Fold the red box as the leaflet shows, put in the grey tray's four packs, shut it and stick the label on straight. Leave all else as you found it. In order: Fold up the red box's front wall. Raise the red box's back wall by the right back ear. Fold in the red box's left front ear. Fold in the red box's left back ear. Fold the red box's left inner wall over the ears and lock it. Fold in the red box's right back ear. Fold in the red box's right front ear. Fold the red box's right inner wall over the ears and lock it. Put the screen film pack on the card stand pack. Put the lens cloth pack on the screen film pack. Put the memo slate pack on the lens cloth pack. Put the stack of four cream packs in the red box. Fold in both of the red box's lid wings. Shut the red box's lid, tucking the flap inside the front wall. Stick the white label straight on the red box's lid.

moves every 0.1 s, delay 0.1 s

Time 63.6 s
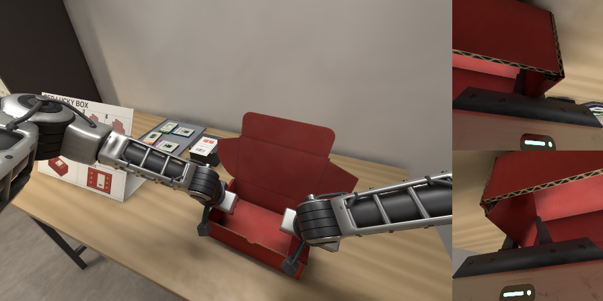C536 R549619322521588543411500545025e593529282 L497624348520589541410500545009e425537320

R506510496499500500490e509511495
R507507496498501501490e507508495
R506504497498501501491
R505502497
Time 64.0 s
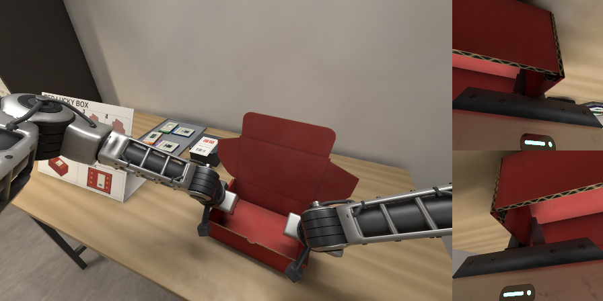C536 R550620321521588543411499546013e596531280 L497623348521589541411500545009e425537319

R504501498499500500495
R503504499
R503508499
R503513499
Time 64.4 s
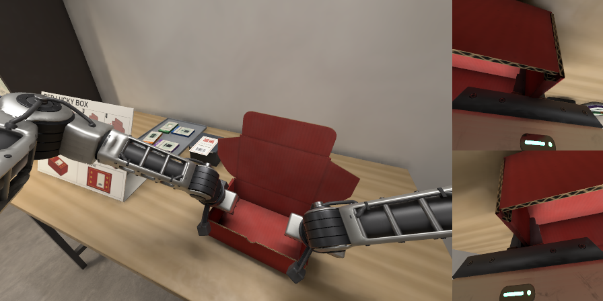C536 R551620321521588543411499545010e596532280 L497623348521589541411500545009e425537320

R503518499498501500500
R503520499
R503520499e502517498
R503521499e503520497
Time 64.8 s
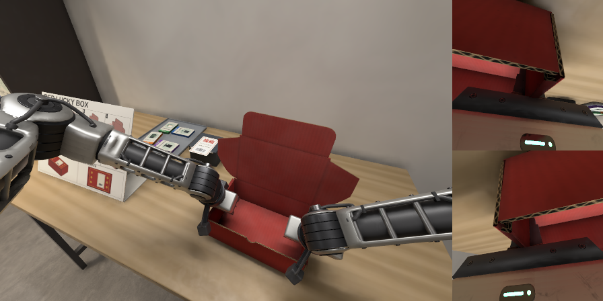C536 R551623321522588543411500546010e596535281 L497624348521589541411500545009e425537320

R503521499e503518497
Re502514498
hold
hold
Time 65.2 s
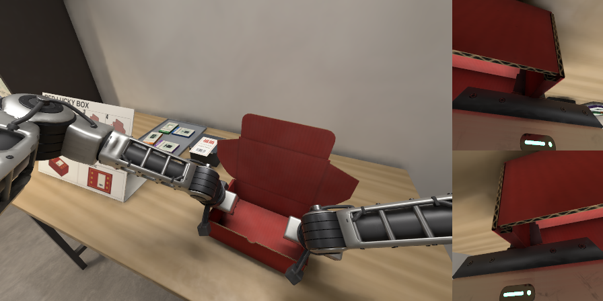C536 R551624321521588542411500546010e597537280 L497624348521589541411500545009e425537320

hold
R503509500 L500504501
R503502500 L502500500
R508500499501500499500 L506499497502498499500
